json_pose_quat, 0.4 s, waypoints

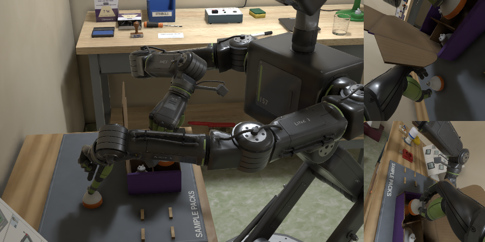R 425 -61 127, 19 -8 -98, 82 56 11, 15, tips 15 30 124, 23 59 125, 6 61 125, -10 43 56, -22 42 51. L 626 -82 76, 37 -18 -91, 45 89 0, 35, tips 14 -22 125, 24 -72 125, 7 -72 126, -10 -40 66, -21 -39 60. Base. Camera 903 769 754, -46 -73 -50, -84 54 0
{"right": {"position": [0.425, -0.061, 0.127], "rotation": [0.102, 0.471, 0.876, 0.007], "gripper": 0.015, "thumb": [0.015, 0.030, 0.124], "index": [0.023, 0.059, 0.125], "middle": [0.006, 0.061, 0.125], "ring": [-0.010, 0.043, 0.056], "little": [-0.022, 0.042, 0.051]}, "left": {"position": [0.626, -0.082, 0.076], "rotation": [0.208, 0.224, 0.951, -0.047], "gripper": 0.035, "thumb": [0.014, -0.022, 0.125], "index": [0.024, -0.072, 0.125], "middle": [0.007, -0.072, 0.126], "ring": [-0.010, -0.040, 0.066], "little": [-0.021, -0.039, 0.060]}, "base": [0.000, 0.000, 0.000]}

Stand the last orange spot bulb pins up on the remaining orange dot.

{"right": {"position": [0.425, -0.060, 0.077], "rotation": [0.102, 0.471, 0.876, 0.008], "gripper": 0.000, "thumb": [0.016, 0.040, 0.121], "index": [0.022, 0.053, 0.123], "middle": [0.006, 0.056, 0.123], "ring": [-0.010, 0.042, 0.056], "little": [-0.021, 0.041, 0.052]}, "left": {"position": [0.631, -0.085, 0.058], "rotation": [0.209, 0.224, 0.951, -0.047], "gripper": 0.017, "thumb": [0.015, -0.032, 0.125], "index": [0.024, -0.063, 0.125], "middle": [0.007, -0.061, 0.126], "little": [-0.022, -0.039, 0.059]}}
